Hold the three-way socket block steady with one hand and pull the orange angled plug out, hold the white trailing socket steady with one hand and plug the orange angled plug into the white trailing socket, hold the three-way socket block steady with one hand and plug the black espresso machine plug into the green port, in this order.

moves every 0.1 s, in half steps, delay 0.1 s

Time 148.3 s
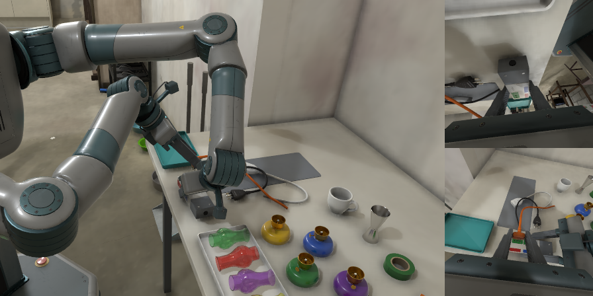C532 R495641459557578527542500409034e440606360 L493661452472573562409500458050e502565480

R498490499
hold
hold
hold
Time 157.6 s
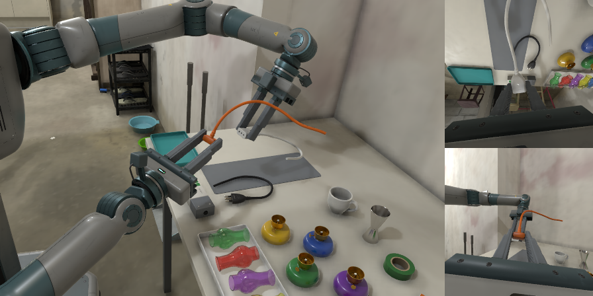C532 R505607434557478579582513444034e411636318 L525623468455584470561503420037e485564536

R527488510514494485500 L471462435497450515500
R525502531 L468464436497452515500
R524512540 L471468443500458512500
R523516546 L476476453499468509500
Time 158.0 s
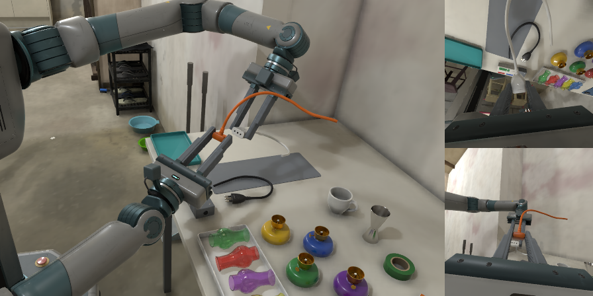C532 R510606435552468579585511448034e415632320 L521618458458581458579509439037e482563539

R520514539 L484484470498478506500
R515512532
L494494494
hold
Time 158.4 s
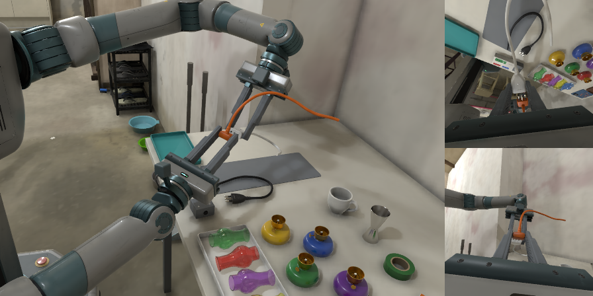C532 R514608442552468579585511448034e418633327 L519616453461579453585511449037e481563541

hold
hold
R498498503
R498498506
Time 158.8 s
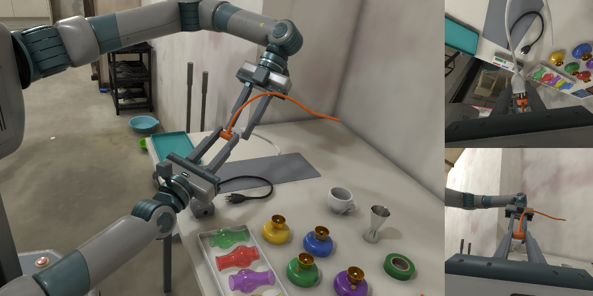C532 R514609442553468579585511448034e419633328 L519616453461579452585511449037e481563541

R501496510499500502500
R503496514
R503498517
R503500517
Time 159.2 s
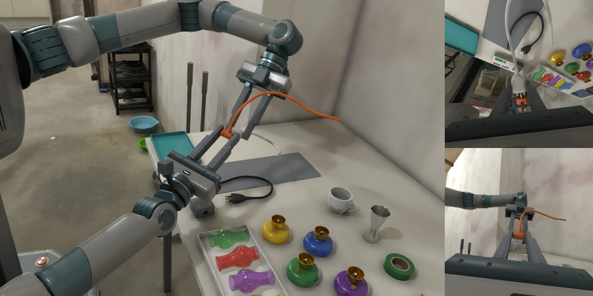C532 R515609444553468579585511448034e420633329 L519616453461579452585511449037e481563541

R505502515
R505502515
R504502512
R503502509
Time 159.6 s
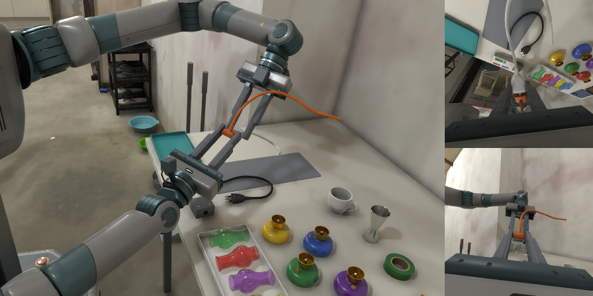C532 R516609446553469579585511448034e421633332 L519616453461579452585511449037e481563541

hold
hold
hold
R502502508 L494496494
R506504513 L494494491
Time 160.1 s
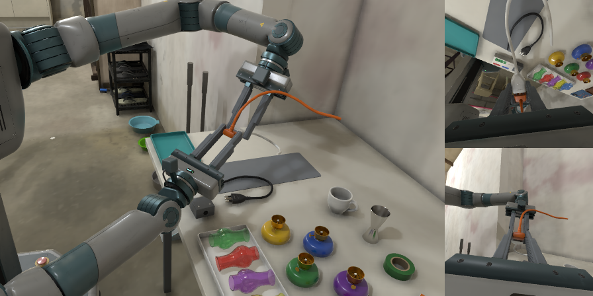C532 R516610447553468579585511448034e421633332 L519616453461579453585511449037e481563541

R508506520 L492494490
R508506520 L490492486
R508506520 L490492486
R507506522 L488490482
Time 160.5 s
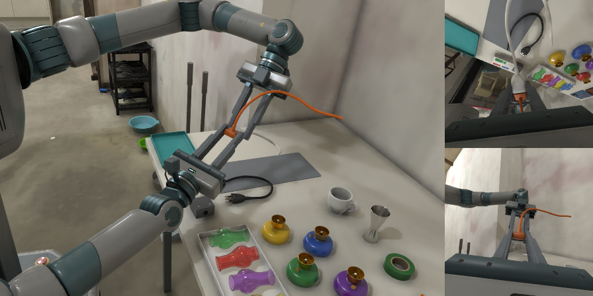C532 R517610448553468579585511448034e422633334 L519616453462580453585511449037e481562541

R509506523 L484490480
R508508524 L483488479496502502500
hold
R505504518
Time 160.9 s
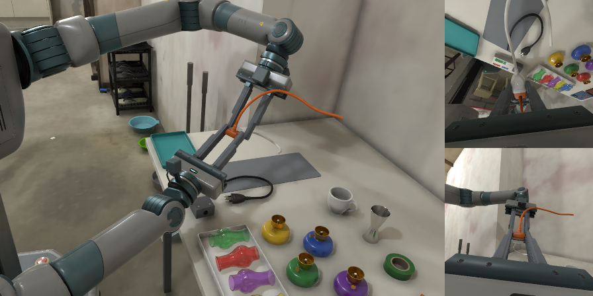C532 R518611449552467579585511448034e422633335 L519616453462580454586511449037e481562541

R501502513 L488492485
R498500506 L493496493
R496498502 L494498498
R494496498 L498500503
